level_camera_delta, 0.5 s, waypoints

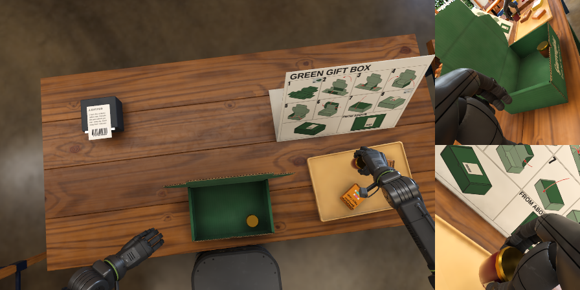R 454 991 98, 0 100 1, -10 -1 99, 35, tips 13 14 104, 18 61 105, 3 62 105, -10 55 102, -23 56 92. L -193 909 -150, 14 98 10, -80 18 -57, 52, tips 12 -7 105, 18 -72 105, 4 -72 105, -11 -72 102, -23 -74 92. Base. Camera 1851, 0 99 16, 100 0 0

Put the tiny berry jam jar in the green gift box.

R500480501500500500485t501519496i499490498m500493498l500500500 L500500500500500500501t500500500i500500500m500500500r500500500l500501500 B500500500
